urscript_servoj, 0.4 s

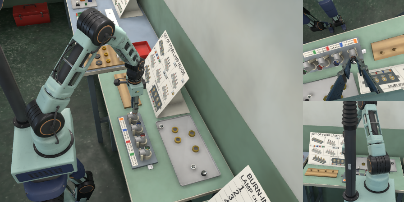R joints -21 35 14 116 -15 31 42, 397 232 120, -1 0 -100, -4 100 0, 22. Torso joints 435. Base. Camera 203 -697 1182, 20 65 -73, 97 -25 4
servoj([-0.3640, 0.6168, 0.2370, 2.0169, -0.2565, 0.5426, 0.7403])
rq_move(214)
set_torso([0.435])
set_base([0.000, 0.000, 0.0000])

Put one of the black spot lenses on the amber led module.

servoj([-0.3655, 0.6247, 0.2339, 2.0171, -0.2591, 0.5333, 0.7412])
rq_move(232)
set_base([0.000, 0.000, 0.0001])
